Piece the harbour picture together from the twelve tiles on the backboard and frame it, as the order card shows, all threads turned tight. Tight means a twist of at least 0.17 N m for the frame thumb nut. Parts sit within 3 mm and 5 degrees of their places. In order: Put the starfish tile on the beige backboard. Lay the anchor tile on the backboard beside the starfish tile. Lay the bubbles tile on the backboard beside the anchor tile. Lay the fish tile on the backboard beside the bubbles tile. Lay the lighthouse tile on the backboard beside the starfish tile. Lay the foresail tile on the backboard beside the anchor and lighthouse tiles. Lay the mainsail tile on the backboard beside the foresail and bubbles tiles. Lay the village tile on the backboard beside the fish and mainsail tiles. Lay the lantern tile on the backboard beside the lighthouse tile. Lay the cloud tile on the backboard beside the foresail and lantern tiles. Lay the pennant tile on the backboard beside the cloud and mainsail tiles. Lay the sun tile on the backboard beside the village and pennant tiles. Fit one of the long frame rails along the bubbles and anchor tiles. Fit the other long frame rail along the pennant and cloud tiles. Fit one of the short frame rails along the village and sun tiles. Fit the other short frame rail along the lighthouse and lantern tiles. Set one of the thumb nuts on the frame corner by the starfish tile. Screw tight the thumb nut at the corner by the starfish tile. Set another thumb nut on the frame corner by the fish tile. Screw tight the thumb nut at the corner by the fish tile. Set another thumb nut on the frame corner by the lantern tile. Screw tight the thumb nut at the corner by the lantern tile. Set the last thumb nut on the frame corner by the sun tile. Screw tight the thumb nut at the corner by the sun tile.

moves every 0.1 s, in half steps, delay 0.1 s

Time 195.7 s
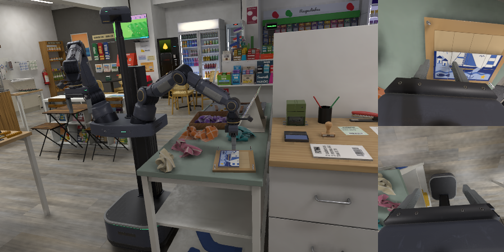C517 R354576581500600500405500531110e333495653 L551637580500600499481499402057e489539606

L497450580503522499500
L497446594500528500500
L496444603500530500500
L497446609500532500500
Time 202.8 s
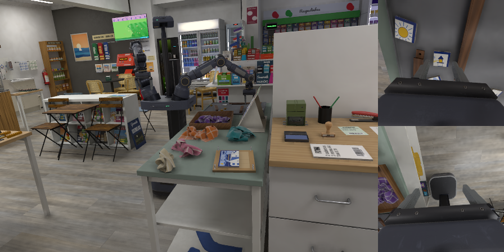C517 R409576750500600500405500530110e388495822 L626638835499600500404499526057e562537821

hold
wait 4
L496500502
L496504502
L496512502
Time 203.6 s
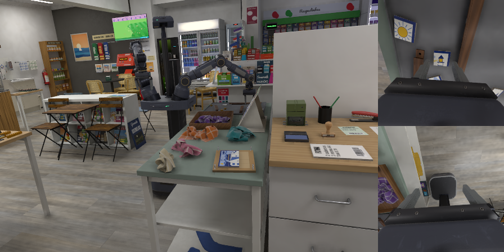C517 R409576750500600500405500530110e388495822 L626638836500600500404500526057e562537821

L496522502
L498528503
L499530502
L499528502
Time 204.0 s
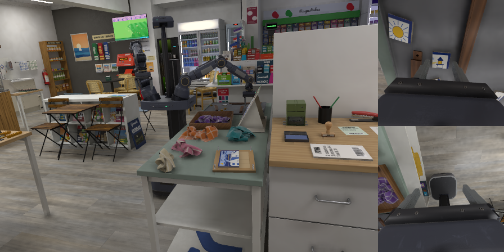C517 R409576750500600500405500530110e388495822 L626643836500600500404500526057e563540822

L499524502
L499514502
L499508502
hold
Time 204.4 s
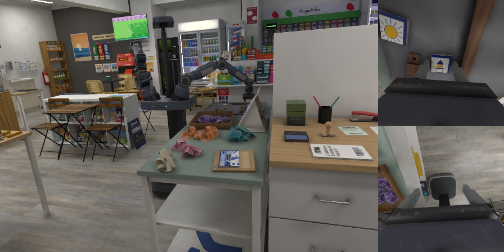C517 R409576750500600500405500530110e388495822 L626648836500600500404500526057e564543822

hold
hold
L497498501501498498486
hold
L499498502500500500500
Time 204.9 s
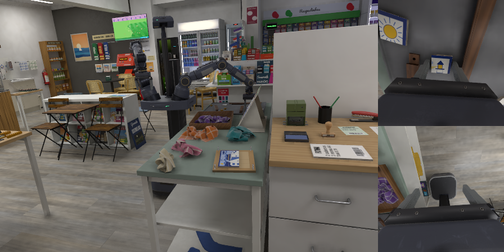C517 R409576750500600500405500530110e388495822 L626648836500600500403500526057e564543822

hold
hold
hold
L497496501
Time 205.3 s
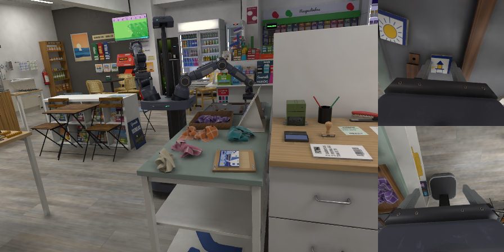C517 R409576750500600500405500530110e388495822 L626648836500600500403500526049e564543822

L497492501
L499480502
L499464502
L496454499500498500500
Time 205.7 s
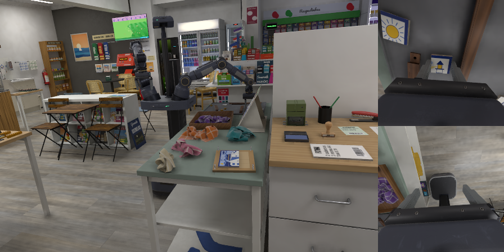C517 R409576750500600500405500530110e388495822 L626644836500600500403500526049e563540822

L494450494500494500500
L486450481500480500500
L475448462500464500500
L464442439500446500500
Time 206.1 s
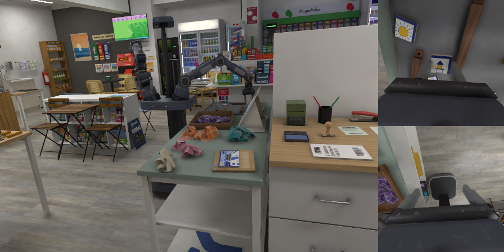C517 R409576750500600500405500530110e388495822 L624635833500600500401500516049e561534820

L455436424500430500500
L449436415499422502500
L447440414499420502500
L452450422499426502500
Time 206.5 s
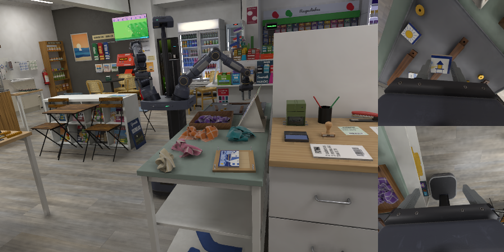C517 R409576750500600500405500530110e388495822 L613621814500600500409500459049e548519807

L460462434500438500500
L471474454500454500500
L485486476500474500500
L494492491499488502500
